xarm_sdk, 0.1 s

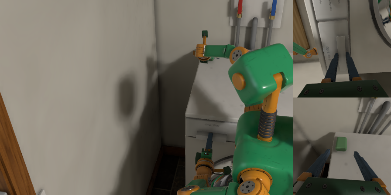R 295 -665 904, -2 -82 -57, -100 3 -1, 80. L 232 -269 755, 0 -100 1, -1 -1 -100, 24. Camera 133 900 1827, 23 -77 -59, -97 -24 -6
right.set_servo_cartesian([294.8, -665.4, 904.3, -179.0, -55.0, -92.7])
right.set_gripper_position(850)
left.set_servo_cartesian([232.3, -269.3, 755.0, -89.5, -0.6, 179.7])
left.set_gripper_position(251)

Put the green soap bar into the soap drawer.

right.set_servo_cartesian([294.6, -667.8, 902.5, -179.1, -55.0, -92.7])
left.set_servo_cartesian([232.1, -267.6, 755.2, -89.3, -0.9, 179.9])
left.set_gripper_position(0)
